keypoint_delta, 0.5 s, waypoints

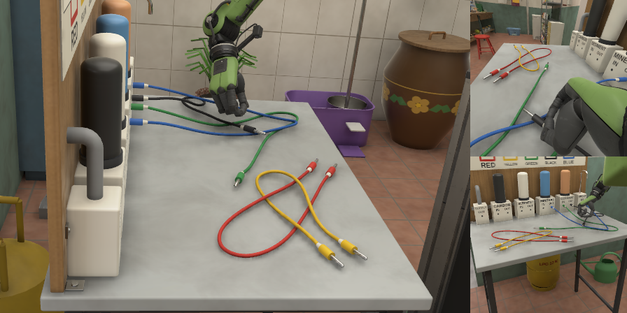R 63 504 1323, 44 89 -15, -32 0 -95, 0, tips 18 39 104, 20 51 105, 6 43 69, -10 40 61. Base. Camera 1317, 4 41 91, 100 -9 0

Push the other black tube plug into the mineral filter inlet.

R498496501508496502505496494t499503502i499501502m500500505r500500505 B500500500
